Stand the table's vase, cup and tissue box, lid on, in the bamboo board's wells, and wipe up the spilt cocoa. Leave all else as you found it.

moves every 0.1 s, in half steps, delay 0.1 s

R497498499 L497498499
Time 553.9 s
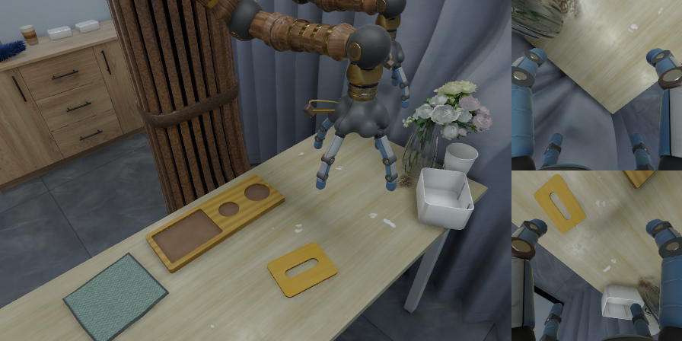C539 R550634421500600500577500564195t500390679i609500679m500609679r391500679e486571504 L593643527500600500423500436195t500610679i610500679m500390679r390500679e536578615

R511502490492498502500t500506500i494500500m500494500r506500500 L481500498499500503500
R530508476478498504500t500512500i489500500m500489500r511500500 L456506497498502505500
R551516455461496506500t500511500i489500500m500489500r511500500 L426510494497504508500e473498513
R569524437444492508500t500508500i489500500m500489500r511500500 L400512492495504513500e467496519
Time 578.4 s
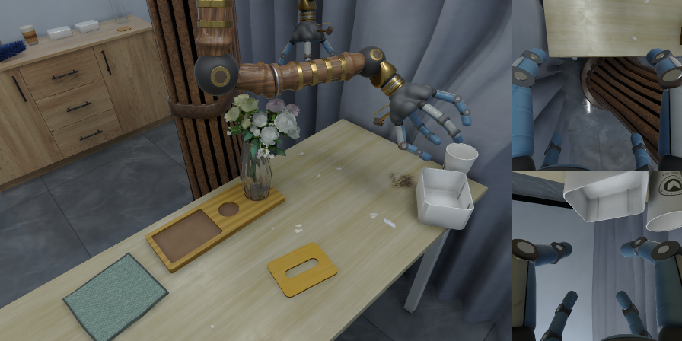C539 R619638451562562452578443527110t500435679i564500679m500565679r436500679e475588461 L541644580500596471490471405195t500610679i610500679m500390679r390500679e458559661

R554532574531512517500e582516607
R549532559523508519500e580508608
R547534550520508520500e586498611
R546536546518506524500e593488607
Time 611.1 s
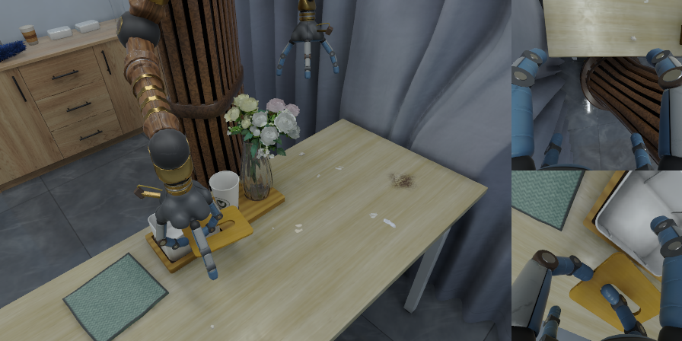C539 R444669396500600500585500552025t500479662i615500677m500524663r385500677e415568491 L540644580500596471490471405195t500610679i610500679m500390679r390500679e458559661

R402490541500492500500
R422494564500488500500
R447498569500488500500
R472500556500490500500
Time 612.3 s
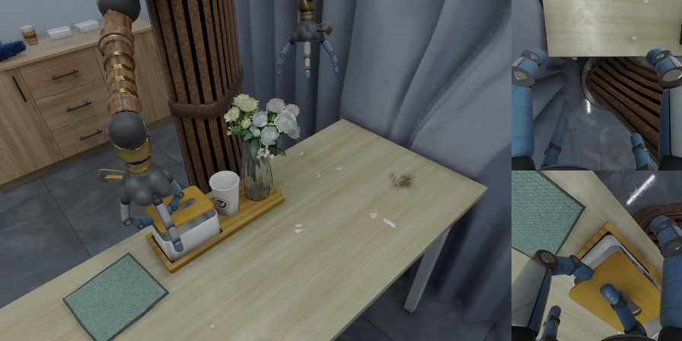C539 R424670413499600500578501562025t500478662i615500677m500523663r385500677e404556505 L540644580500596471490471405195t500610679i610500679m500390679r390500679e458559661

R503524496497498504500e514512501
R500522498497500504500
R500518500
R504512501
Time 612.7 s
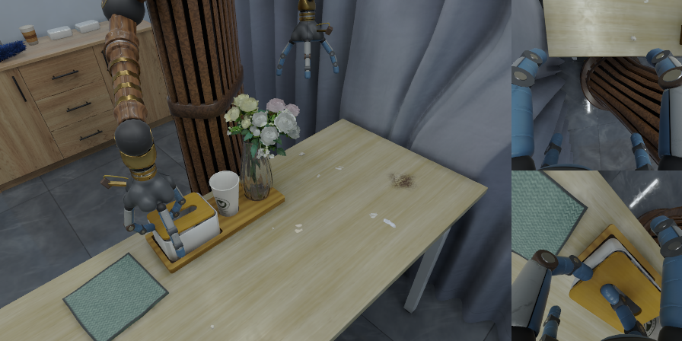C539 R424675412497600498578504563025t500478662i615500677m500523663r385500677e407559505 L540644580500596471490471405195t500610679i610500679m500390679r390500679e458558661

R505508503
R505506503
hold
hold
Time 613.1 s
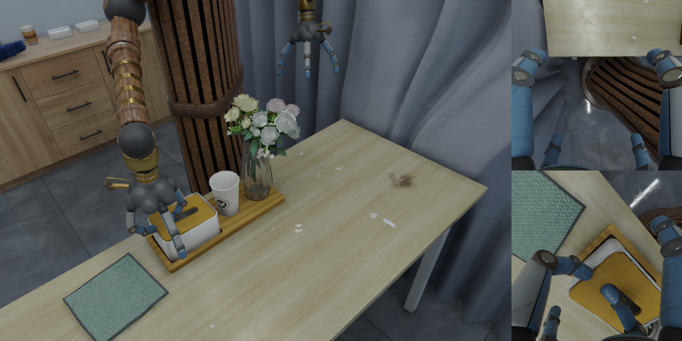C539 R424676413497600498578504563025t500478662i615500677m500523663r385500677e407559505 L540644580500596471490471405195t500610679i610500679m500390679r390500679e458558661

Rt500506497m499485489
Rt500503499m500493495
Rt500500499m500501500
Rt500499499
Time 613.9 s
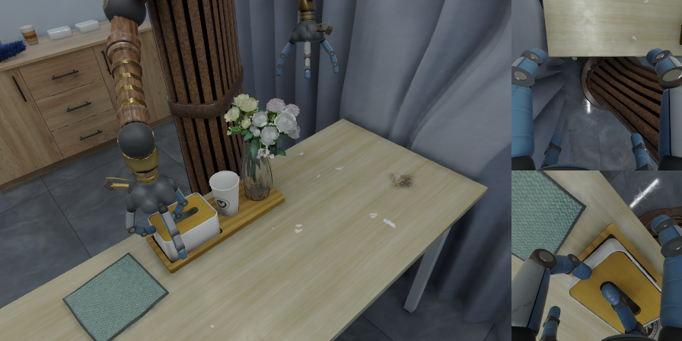C539 R424676413497600498578504563033t500474662i623500674m500527663r378500674e407559505 L540644580500596471490471405195t500610679i610500679m500390679r390500679e458558661

Ri518500488r484500489
R502482498i513500490r486500490
R502456498i510500492r488500491
R502444500
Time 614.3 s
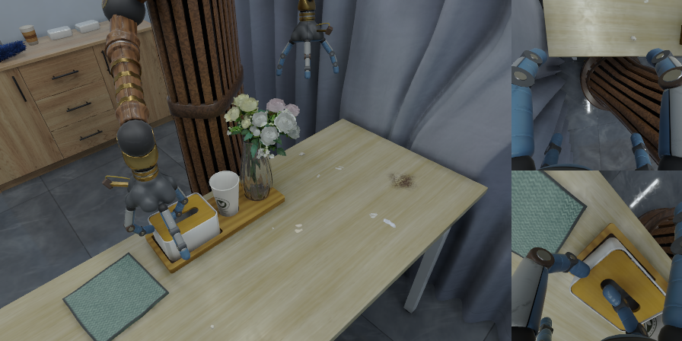C539 R424672413496600498578504563036t500472663i643500660m500528663r357500661e406557506 L540644580500596471490471405195t500610679i610500679m500390679r390500679e458558661

R502448500r497500497
R502464500i501500499
Ri501500499
R500498500
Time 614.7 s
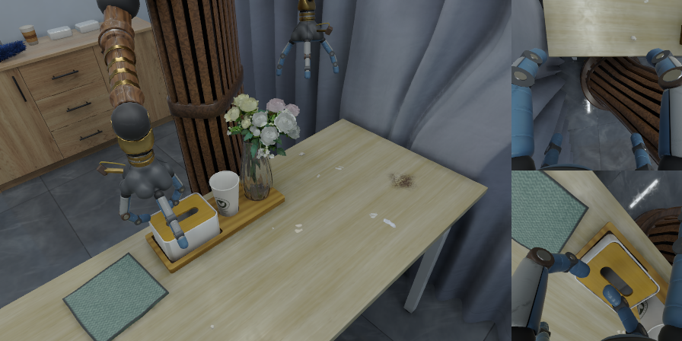C539 R424664413497600498578504563036t500472663i645500658m500528663r355500658e403554507 L540644581500596471490471405195t500610679i610500679m500390679r390500679e458558661

hold
hold
Rt500496504i498500502m500504504r502500502
Rt500477514i489500509m500522514r511500509
Rt500451518i476500516m500548519r524500516
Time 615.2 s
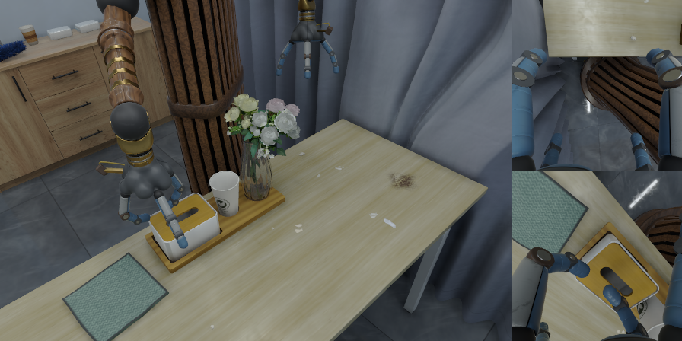C539 R424664413497600498578504563042t500469666i645500659m500531666r355500659e403554507 L540644580500596471490471405195t500610679i610500679m500390679r390500679e458558661

Rt500437512i469500518m500564512r530500518
Rt500449502i475500512m500557501r525500512
Rt500467496m500536496r514500506
Ri495500502
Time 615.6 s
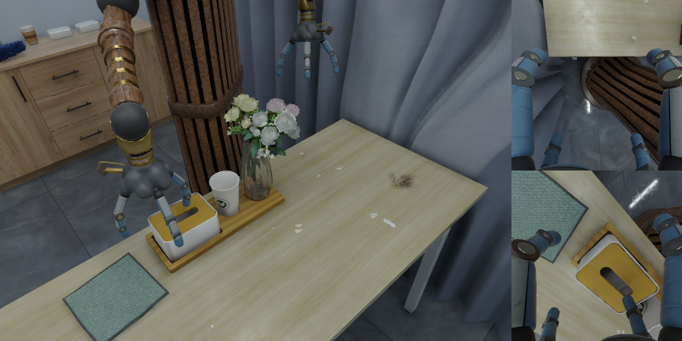C539 R424664413497600498578504563180t500400681i612500678m500600681r387500678e403554507 L540644580500596471490471405195t500610679i610500679m500390679r390500679e458558661

hold
Rt500497499
R501498496t500507500i497500500m500498499r503500500e504506501
R489494482500508500500t500515500i491500500m500492499r509500500
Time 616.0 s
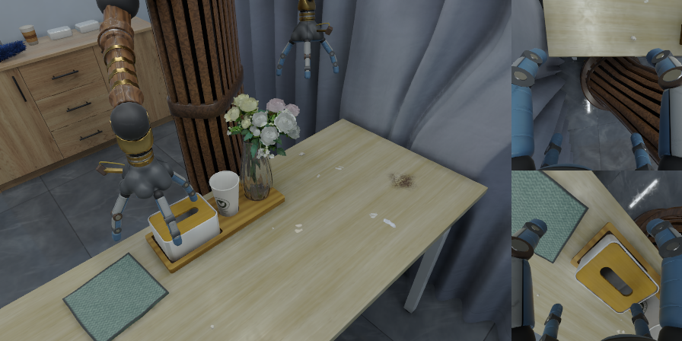C539 R424664413497600498578504563195t500390679i610500679m500609679r390500679e404555508 L540644580500596471490471405195t500610679i610500679m500390679r390500679e458559661

R477490465500520498500t500512500i488500500m500489500r512500500
R461488443501532496500t500508500i489500500m500488500r511500500
R450490425501542494500t500504500i489500500m500488500r511500500
R450500412501548494500t500504500i489500500m500488500r511500500
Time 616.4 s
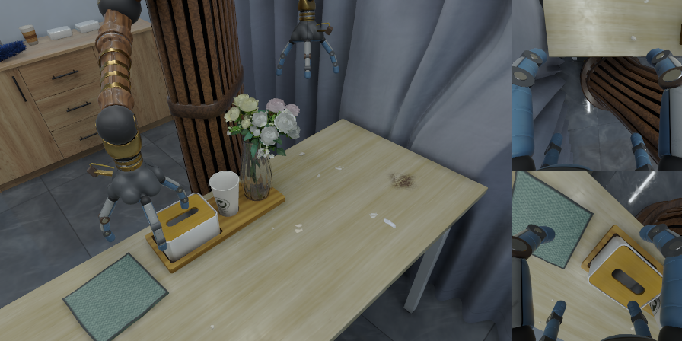C539 R417662403499600499588502547171t500405679i596500679m500596679r404500679e406559499 L540644581500596471490471405195t500610679i610500679m500390679r390500679e458559661

R456514407500552498500t500505500i489500500m500488500r511500500e532538421
R461532412500556500500t500506500i489500500m500488500r511500500
R463546423500558502500t500507500i489500500m500488500r511500500
R463556443499556504500t500508500i489500500m500488500r511500500
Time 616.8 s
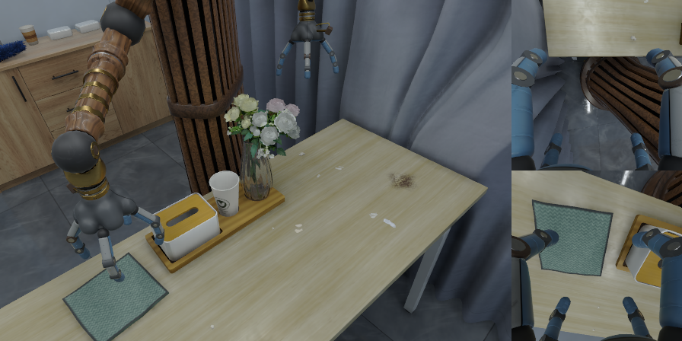C539 R407667384503600500600497507149t500412679i582500679m500580679r418500679e413567480 L540644580500596471490471405195t500610679i610500679m500390679r390500679e458559661

R463560462499552506500t500509500i489500500m500488500r511500500
R470548476499540506500t500509500i488500500m500488500r512500500
R482532486499526506500t500509500i488500500m500488500r512500500
R491514494497512504500t500509500i488500500m500488500r512500500
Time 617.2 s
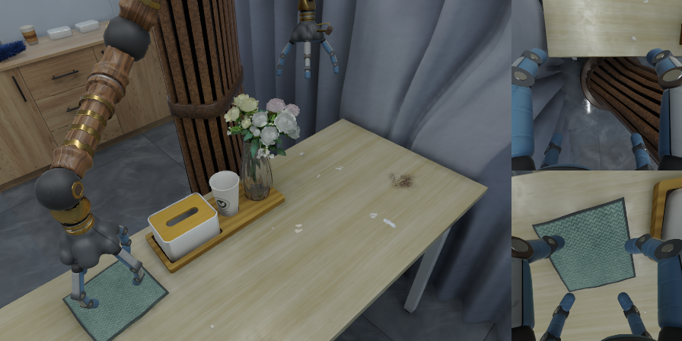C539 R400678376501600501596499472122t500423679i568500679m500566679r432500679e417569469 L540644580500596471490471405195t500610679i610500679m500390679r390500679e458559661

R498502500t500510500i488500500m500488500r512500500
Rt500512500i488500500m500488500r512500500
Rt500512500i487500500m500488500r513500500
Rt500512500i487500500m500488500r513500500
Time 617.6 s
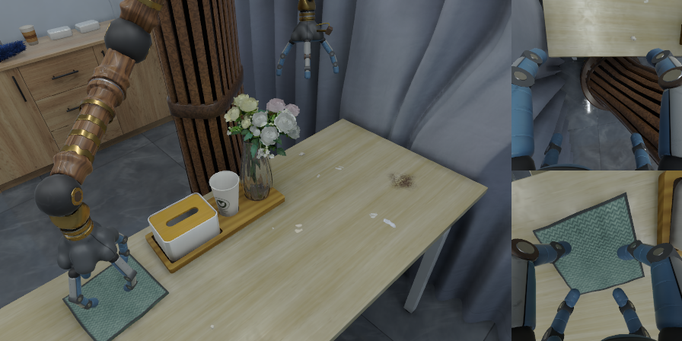C539 R399679375500600500595500469094t500437679i553500679m500551679r447500679e417569469 L540644580500596471490471405195t500610679i610500679m500390679r390500679e458559661

Rt500512500i489500500m500495500r511500500
Rt500513500i494500500m500494500r506500500
R500498502t500513500i496500500r504500500
Rt500504499i492500498m500492498r507500498
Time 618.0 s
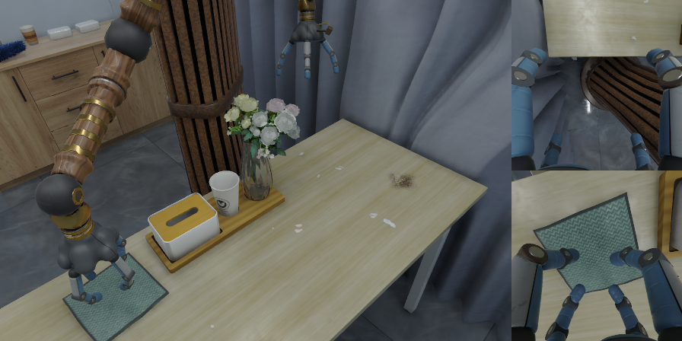C539 R399680375500600500595500469069t500454679i541500679m500542679r459500679e417569469 L540644580500596471490471405195t500610679i610500679m500390679r390500679e458559661

Rt500510496i482500493m500482493r518500493
Rt500503499i497500499m500497499r503500499
R502498500t500508498i494500498m500493498r506500498
R500508500t500498502i510500503m500510503r490500503
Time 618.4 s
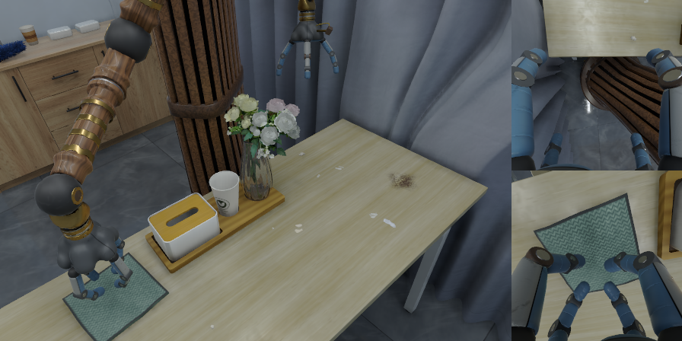C539 R398679375500600500595500469049t500462677i531500676m500531676r469500676e417569469 L540644580500596471490471405195t500610679i610500679m500390679r390500679e458559661

R498528502m500508503
R498544502
R498548502500502502500r497500501
R498544502
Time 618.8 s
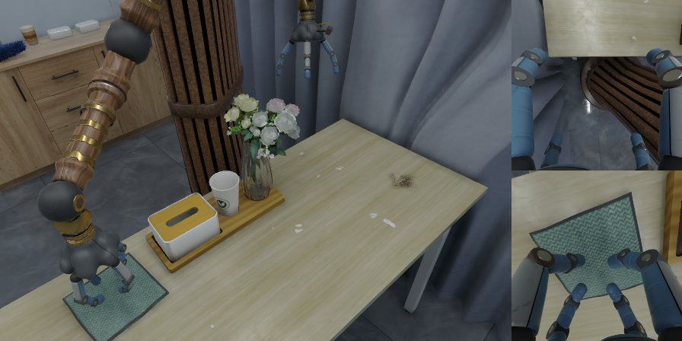C539 R398687375500600500595500469058t500461679i539500678m500539679r461500678e419569465 L540644580500596471490471405195t500610679i610500679m500390679r390500679e458559661

R500538502i501500501m500501500
R502526500
hold
hold
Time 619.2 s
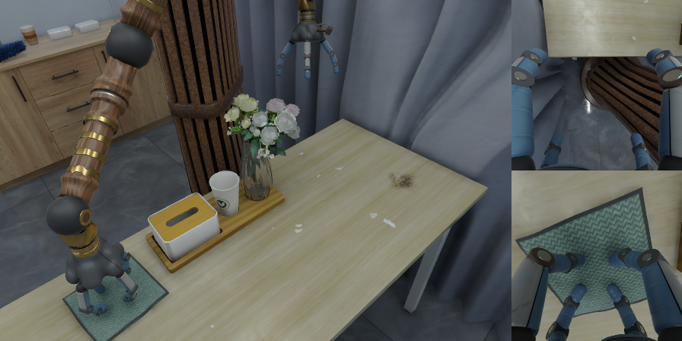C539 R397694375500600500595500468059t500460679i540500679m500539679r461500678e420569461 L540644580500596471490471405195t500610679i610500679m500390679r390500679e458559661

hold
hold
Rt500505500i494500500m500495500r504500500
R502500502
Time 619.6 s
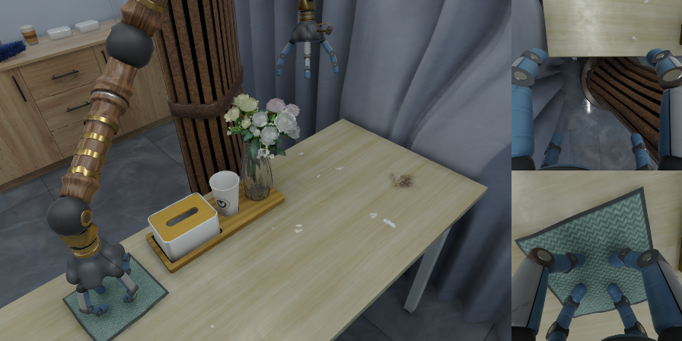C539 R397694375499600500595501468057t500462679i539500679m500539679r461500679e420569461 L540644580500596471490471405195t500610679i610500679m500390679r390500679e458559661

R502502502t500505500i494500500m500495500r504500500
Rt500505500i494500500m500495500r504500500
R502500500t500505500i494500500m500495500r504500500
Rt500505500i494500500m500495500r504500500
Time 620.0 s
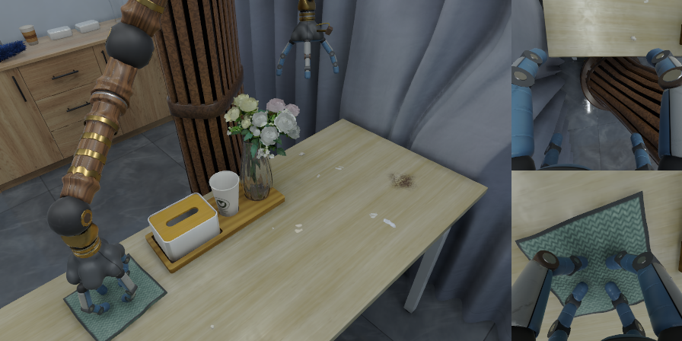C539 R397695376500600500595500468044t500469679i531500679m500532679r466500679e420569461 L540644580500596471490471405195t500610679i610500679m500390679r390500679e458559661

Rt500505500i494500499m500495500r505500500
Rt500505500i494500499m500495500r505500500
Rt500505500i494500500m500495500r505500500
Rt500505500m500495500r505500500
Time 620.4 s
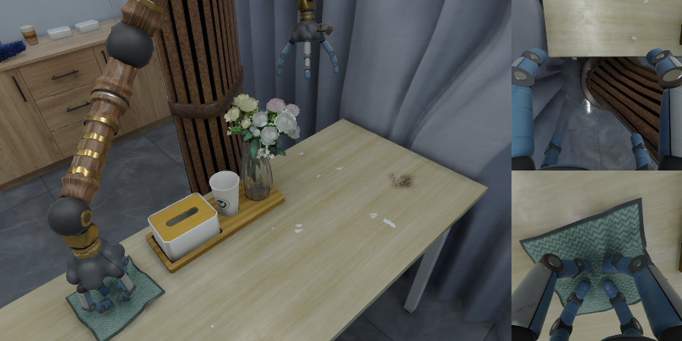C539 R397695375500600500595500468032t500475679i525500679m500527679r472500679e420569461 L540644580500596471490471405195t500610679i610500679m500390679r390500679e458559661

Rt500505500i495500500m500495500r505500500
Rt500505500i494500500m500494500r505500500
Rt500505500i494500500m500494500r505500500
Rt500506500i494500500m500494500r505500500
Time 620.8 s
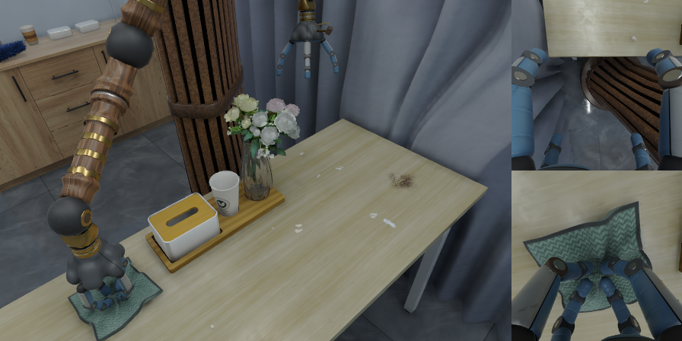C539 R397694375499600500595500468020t500480679i519500680m500520679r477500679e420569461 L540644580500596471490471405195t500610679i610500679m500390679r390500679e458559661

Rt500506499i494500499m500494499r506500499
Rt500507499i493499499m500494499r506500499
Rt500507499i494499499m500494499r506500499
R504500501t500505499i493499499m500493499r506500499
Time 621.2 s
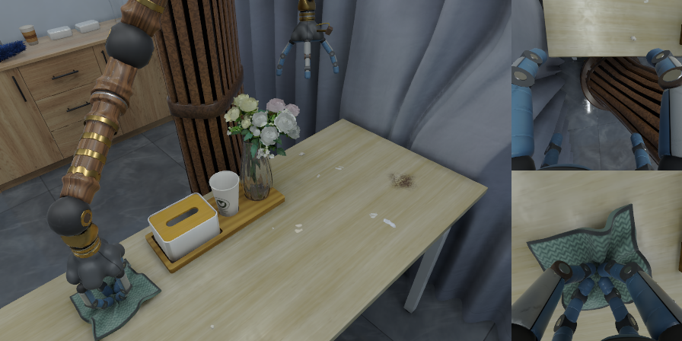C539 R397694375499600500595501468012t500485680i514501680m500517680r481500680e420569461 L540644580500596471490471405195t500610679i610500679m500390679r390500679e458559661

Rt500501499i492499499m500497499r502500500
Rt500505498i496500498m501496498r503500499
R502502500t500516492i481500488m501481489r519500490
R502500500t500526484i467500475m501466477r533500478
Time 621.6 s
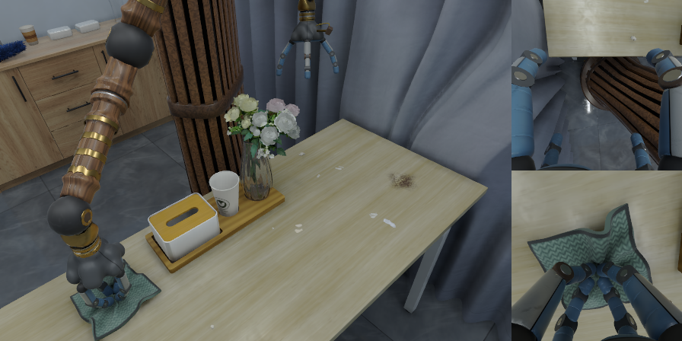C539 R397694376499600500595501468009t500486680i512500680m499516680r482500680e420569461 L540644580500596471490471405195t500610679i610500679m500390679r390500679e458559661

R502500500t500532478i458500465m501457466r542500468
Ri460501467
R502500500r540499469
Ri462501468
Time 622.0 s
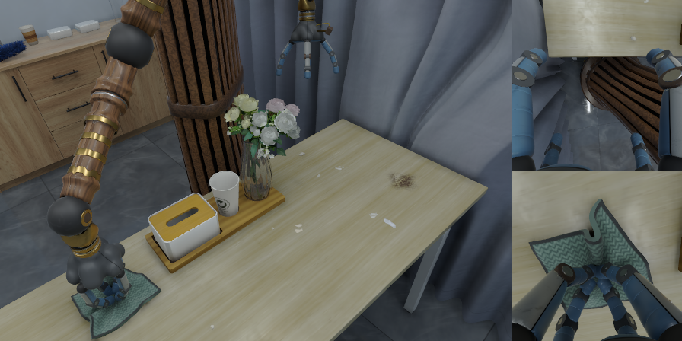C539 R397694375499600500595501468006t500488679i509499678m499514680r484501679e420569461 L540644580500596471490471405195t500610679i610500679m500390679r390500679e458559661

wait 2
R502472500
R502440500
R500410502500500498500
R504388503500498498500
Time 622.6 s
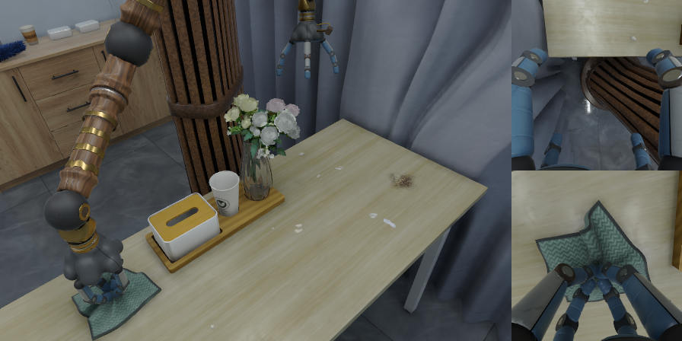C539 R398686375499600500595501468006t500488679i509499678m499514680r484501679e417568468 L540644580500596471490471405195t500610679i610500679m500390679r390500679e458559661

R520388500e481492543
R547406499500496498500e494500531
R584444499502492498500e511508518
R613480498502488498500e525518507
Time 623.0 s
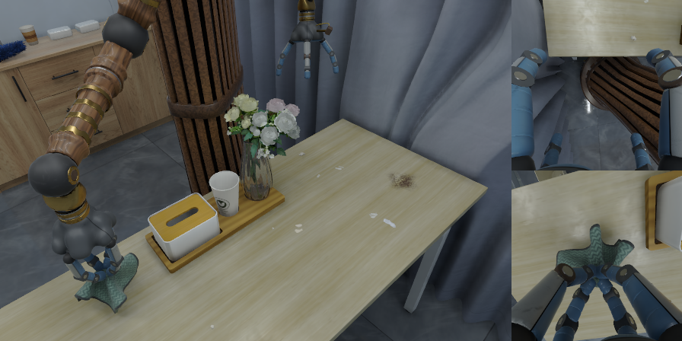C539 R404664375500600499596500471006t500488679i509499678m499514680r484501679e416568476 L540644580500596471490471405195t500610679i610500679m500390679r390500679e458559661

R627498497502488498500
R627498497502490500500
R625498499500490500500
R623498498500488498500
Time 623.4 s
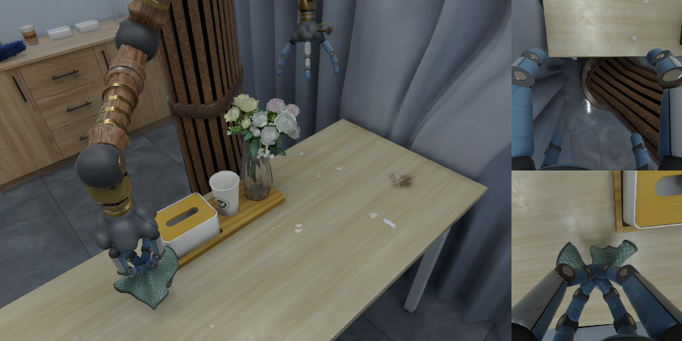C539 R432663374500600500598500479006t500488679i509499678m499514680r484501679e423573476 L540644580500596471490471405195t500610679i610500679m500390679r390500679e458558661

R625498499500488498500e540522486
R625498499500488500500e544524482
R625498499500488500500
R623498498500488498500
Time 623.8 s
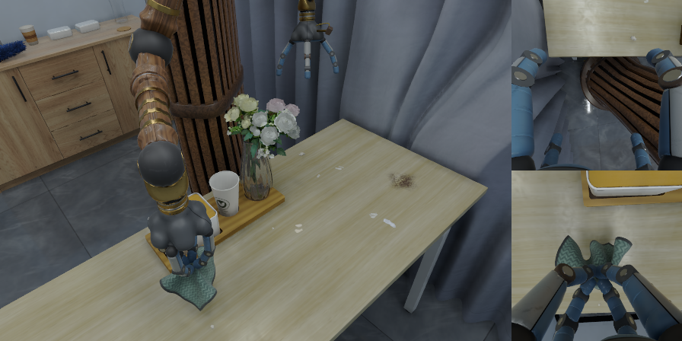C539 R459663374500600500599500488006t500488679i509499678m499514680r484501679e432578472 L540644580500596471490471405195t500610679i610500679m500390679r390500679e458559661

R622498502500488498500
R623498509500486500500
R622498521500484500500
R620498531500482498500
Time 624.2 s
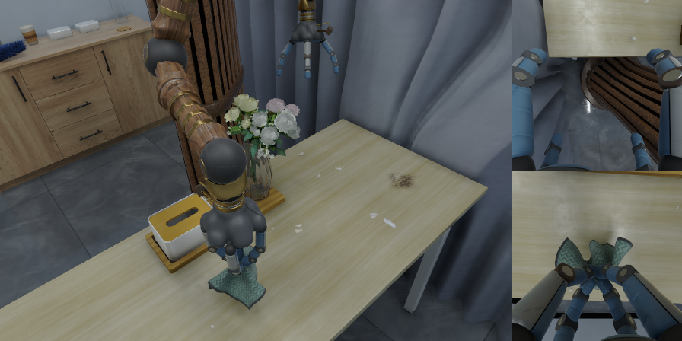C539 R487662375500600500600500498006t500488679i509499678m498514680r484501679e441582467 L540644580500596471490471405195t500610679i610500679m500390679r390500679e458559661

R614496542498480498500
R610496551498478500500t500529479
R608496559500478500500
R605498564500478498500
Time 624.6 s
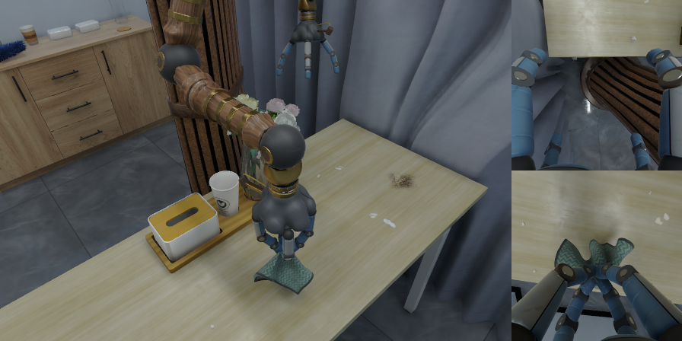C539 R513662385500600500599500514006t500488679i509499678m498514680r484501679e449584466 L540644580500596471490471405195t500610679i610500679m500390679r390500679e458559661

R600498569500480498500
R598498571502482500500
R597500575502484500500
R595502576500486498500
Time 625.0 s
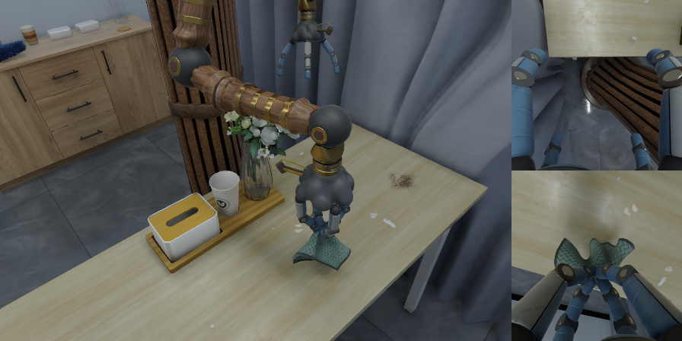C539 R535662400500600500596500528006t500489679i508499678m498514680r484500679e456586466 L540644580500596471490471405195t500610679i610500679m500390679r390500679e458559661

R594502578500488498500
R592500582500488500500
R590500581500488500500
R592502582500490498500
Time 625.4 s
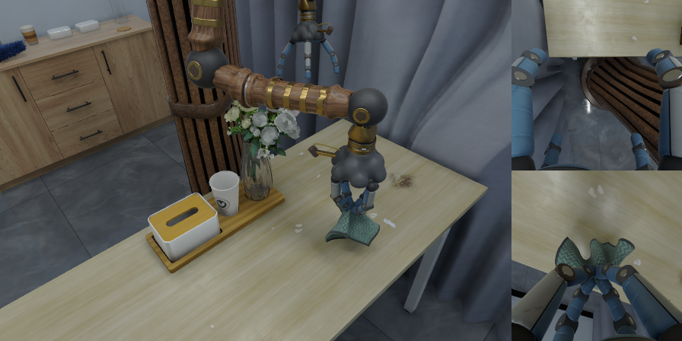C539 R557662418500600500593500537006t500489679i508499678m498514680r484500679e467589469 L541644580500596471490471405195t500610679i610500679m500390679r390500679e458559661

R592502582502490498500
R592502582502488500500
R590500580500488500500
R590500580500490500500
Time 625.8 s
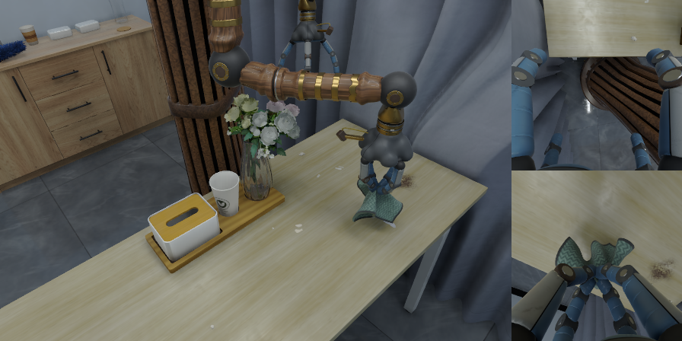C539 R578663436500600501589500545006t500489679i508499678m498514680r484500679e483590475 L541644580500596471490471405195t500610679i610500679m500390679r390500679e458559661

R590502581500490500500
R588504579500490498500
R574520566498490498500
R555540550498492500500
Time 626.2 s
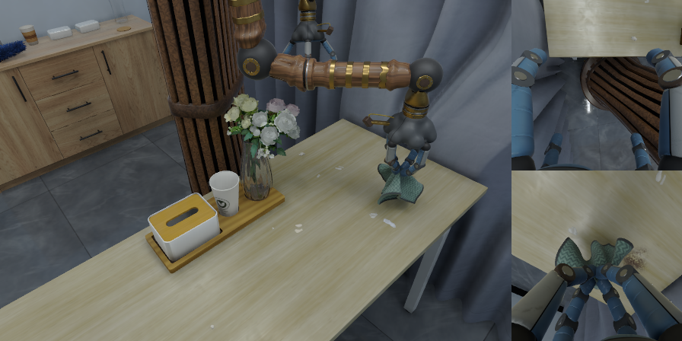C539 R598664454500600501586500551006t500489679i508499678m498514680r484500679e500589484 L541644581500596471490471405195t500610679i610500679m500390679r390500679e458559661

R527562528
R507578507
R496588497
R495584497e520494510
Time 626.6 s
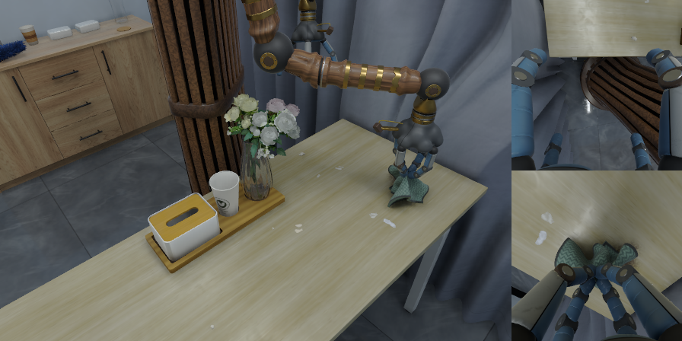C539 R604680459499600500584501554006t500489679i508499678m498514680r484500679e507588487 L541644581500596471490471405195t500610679i610500679m500390679r390500679e458558661

R495570497
R496552499
R496528497
Ri463501469
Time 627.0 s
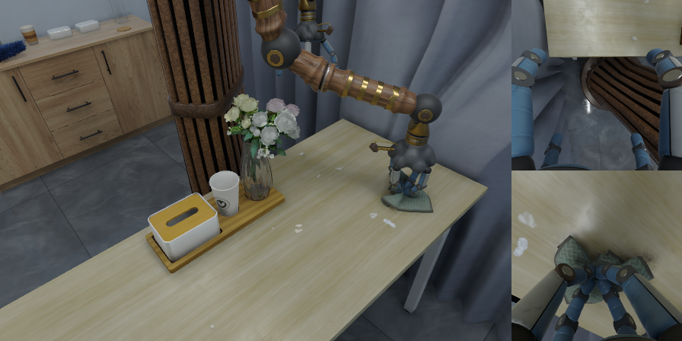C539 R604693459500600500585500553006t500489679i508499678m498514680r484500679e511586488 L541644581500596471490471405195t500610679i610500679m500390679r390500679e458558661

hold
hold
R498510500
R514510513
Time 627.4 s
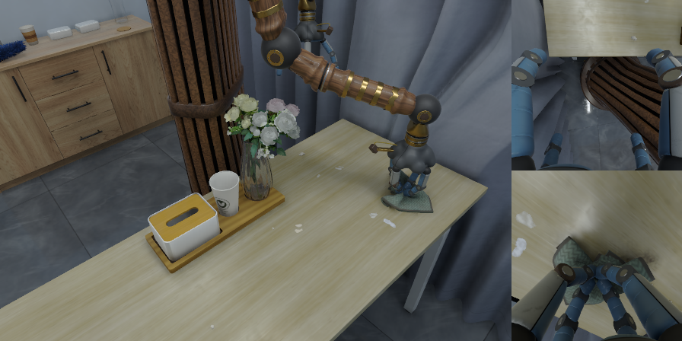C539 R604693459500600500585500553006t500489679i508499678m498514680r484500679e511587488 L541644581500596471490471405195t500610679i610500679m500390679r390500679e458558661

R535510530
R558508546
R572508557
R579508563
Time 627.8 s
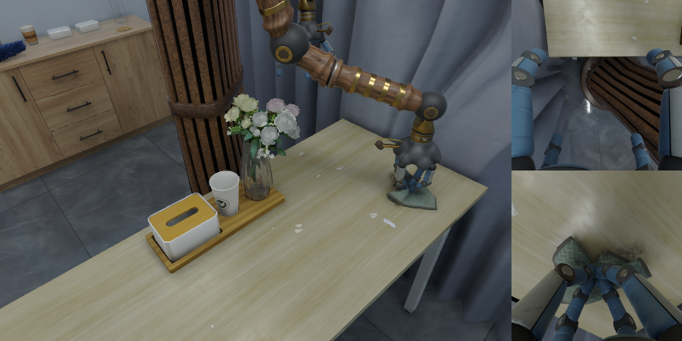C539 R613693467500600500585500553006t500489679i508499678m498514680r484500679e523582493 L540644581500596471490471405195t500610679i610500679m500390679r390500679e458558661

R569508563
R529506557
R481506541
R441508498
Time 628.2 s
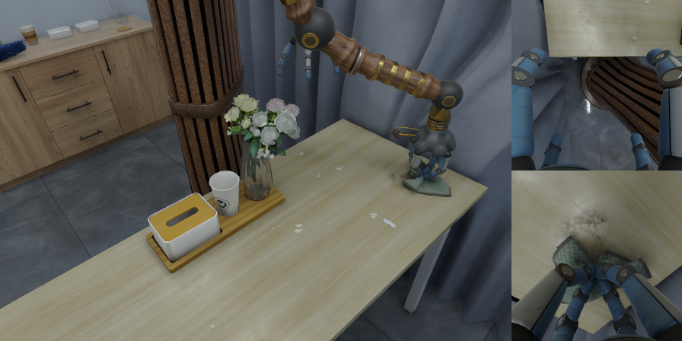C539 R625693480500600499584501553006t500489679i508499678m498514680r484500679e530579496 L541644581500596471490471405195t500610679i610500679m500390679r390500679e458558661

R419510455
R412510433
R412512433
R413512454
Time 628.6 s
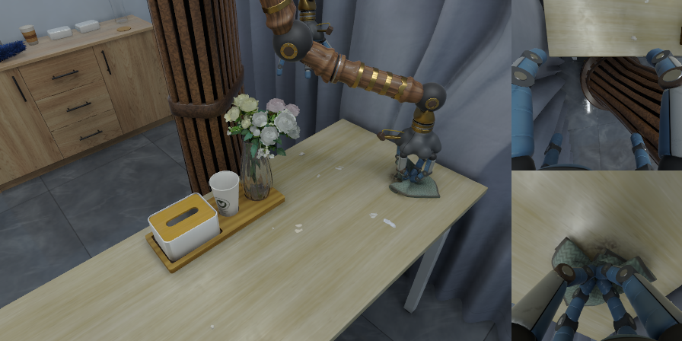C539 R609693471501600500584500554006t500489679i508499678m498514680r484500679e512586490 L540644581500596471490471405195t500610679i610500679m500390679r390500679e458558661

R422512480
R472512519
R526512552
R562510568
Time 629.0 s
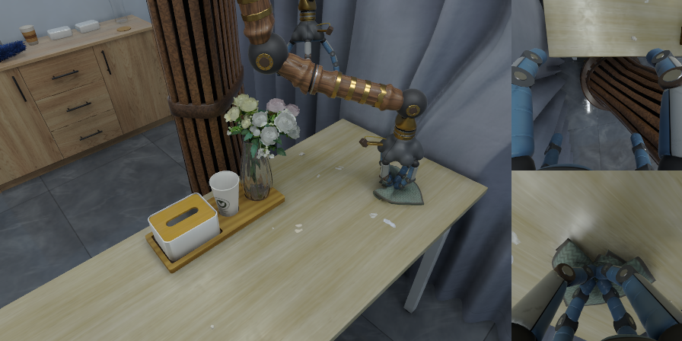C539 R601693471501600500585500553006t500489679i508499678m498514679r484500679e505588489 L540644580500596471490471405195t500610679i610500679m500390679r390500679e458558661

R576510568
R576508568
R560508565
R506508540
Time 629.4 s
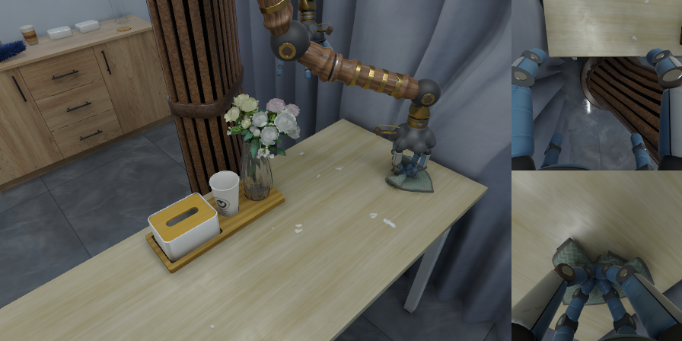C539 R617693486500600500585500553006t500489679i508499678m498514679r484500679e523582497 L541644581500596471490471405195t500610679i610500679m500390679r390500679e458558661

R447508510
R416508471
R410510443
R412512431
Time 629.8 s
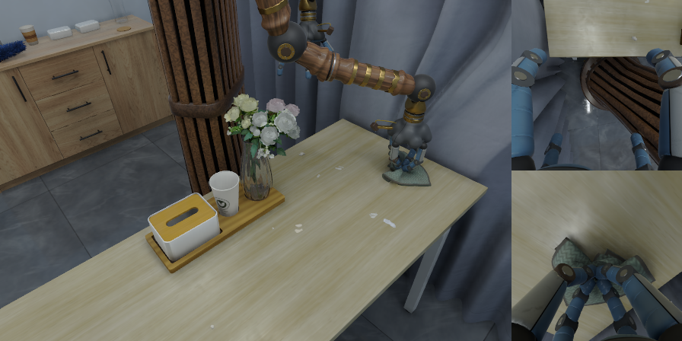C539 R608693486501600499584500554006t500489679i508499678m498514680r484500679e507587491 L541644581500596471490471405195t500610679i610500679m500390679r390500679e458558661

R419512435
R435512448
R453512462
R472512478
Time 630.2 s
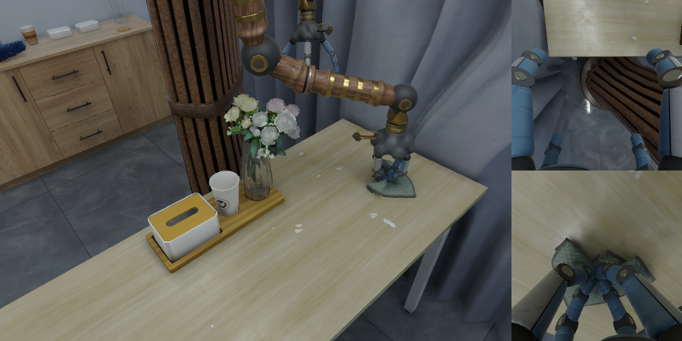C539 R594693475501600500584499554006t500489679i508500678m498515680r484500679e494590483 L541644581500596471490471405195t500610679i610500679m500390679r390500679e458558661

R484512489
hold
hold
hold
R493478494
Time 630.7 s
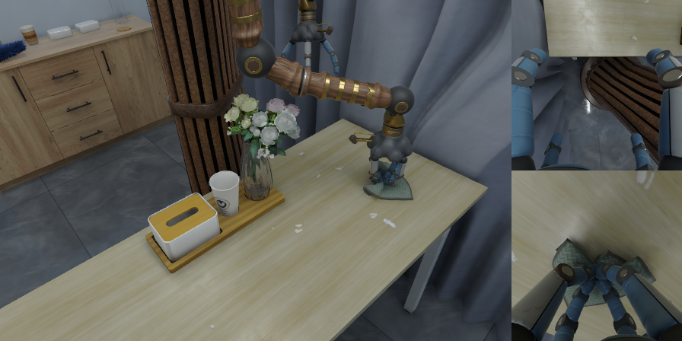C539 R592693473501600500584499554006t500489679i508500678m498515680r484500679e493590483 L541644581500596471490471405195t500610679i610500679m500390679r390500679e458558661

R489452494
R491422494
R489394494502502502500
R481386484502504502500
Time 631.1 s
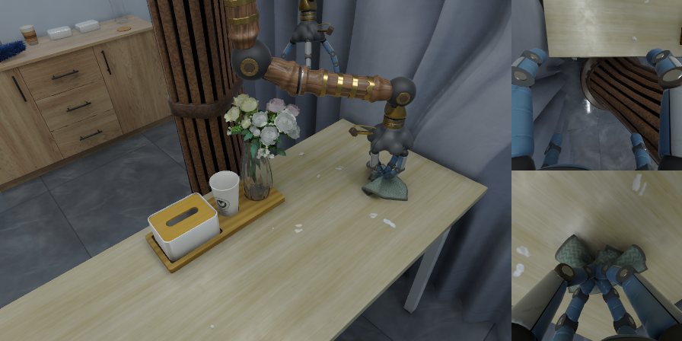C539 R591680472500600500585500553006t500489679i508499678m498514680r484500679e488590480 L541644580500596471490471405195t500610679i610500679m500390679r390500679e458558661

R468398469500506502500
R442426445500510502500
R422454423502512502500
R413466415502514502500e426492454
